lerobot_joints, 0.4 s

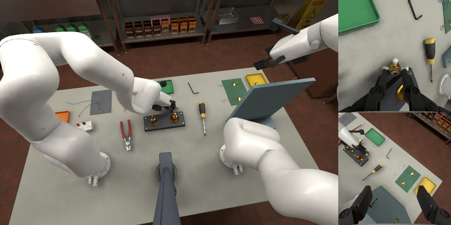R joints -23 -50 -11 141 24 79 -79, 336 -395 367, 40 38 -83, 71 -70 2, 89. L joints 27 13 28 139 100 9 -63, 340 -38 53, 9 -55 -83, -33 -80 50, 32. Camera -96 -5 789, 47 -3 -88, -7 -100 0
{"right_j1.pos": -22.6, "right_j2.pos": -49.9, "right_j3.pos": -11.1, "right_j4.pos": 141.2, "right_j5.pos": 24.4, "right_j6.pos": 79.1, "right_j7.pos": -79.3, "right_grip.pos": 100, "left_j1.pos": 26.9, "left_j2.pos": 13.0, "left_j3.pos": 28.0, "left_j4.pos": 139.5, "left_j5.pos": 100.4, "left_j6.pos": 9.2, "left_j7.pos": -62.9, "left_grip.pos": 36}

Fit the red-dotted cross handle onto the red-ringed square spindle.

{"right_j1.pos": -22.6, "right_j2.pos": -49.9, "right_j3.pos": -11.1, "right_j4.pos": 141.2, "right_j5.pos": 24.4, "right_j6.pos": 79.1, "right_j7.pos": -79.3, "right_grip.pos": 100, "left_j1.pos": 27.7, "left_j2.pos": 15.4, "left_j3.pos": 27.6, "left_j4.pos": 137.6, "left_j5.pos": 103.6, "left_j6.pos": 8.3, "left_j7.pos": -66.5, "left_grip.pos": 36}
